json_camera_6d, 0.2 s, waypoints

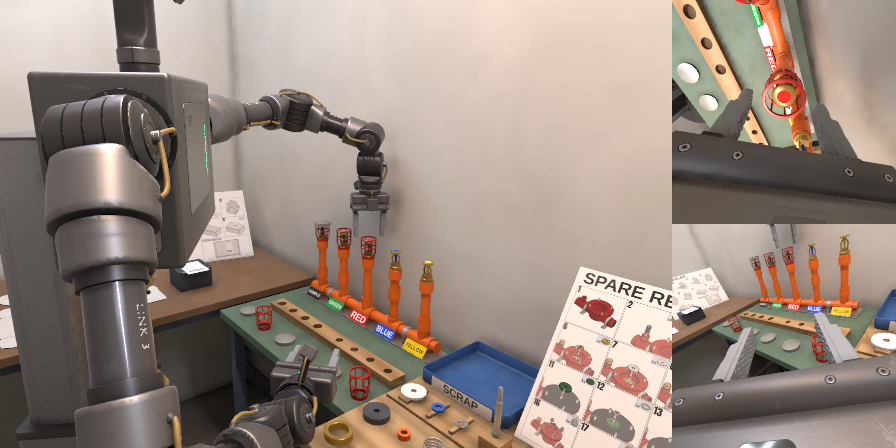R -38 255 931, 19 -25 95, 98 5 -18, 66. L 100 25 1445, -1 97 26, 99 -3 13, 68. Base. Camera 668, 1 -97 -25
{"right": {"position": [-0.038, 0.255, 0.931], "rotation": [0.006, -0.966, -0.258, 0.982, 0.055, -0.182], "gripper": 0.066}, "left": {"position": [0.100, 0.025, 1.445], "rotation": [-0.130, -0.254, 0.958, 0.991, -0.028, 0.127], "gripper": 0.068}, "base": [0.000, 0.000, 0.000]}

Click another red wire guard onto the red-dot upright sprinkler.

{"right": {"position": [-0.038, 0.255, 0.931], "rotation": [0.005, -0.966, -0.258, 0.982, 0.054, -0.183], "gripper": 0.066}, "left": {"position": [0.099, 0.036, 1.447], "rotation": [-0.130, -0.254, 0.958, 0.991, -0.029, 0.127], "gripper": 0.068}, "base": [0.000, 0.000, 0.000]}
